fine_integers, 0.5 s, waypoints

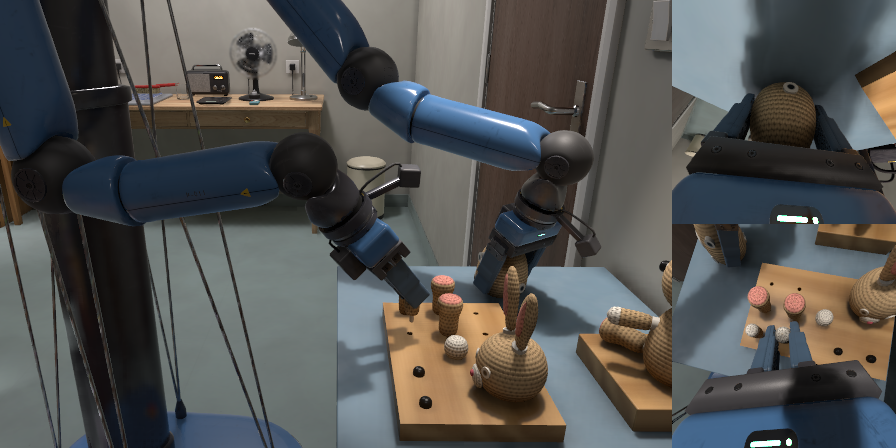R 517 36 864, 39 49 -78, 82 -57 5, 19. L 566 268 807, -32 14 -94, -40 -92 0, 79. Base. Camera 794 -542 1188, -53 78 -34, 83 56 0
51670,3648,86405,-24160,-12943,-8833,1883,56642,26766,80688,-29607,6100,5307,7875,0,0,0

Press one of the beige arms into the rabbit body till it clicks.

51143,6716,89853,-20861,-22004,-10027,34,56583,26702,80457,-29594,6136,5289,6916,-10,2,2
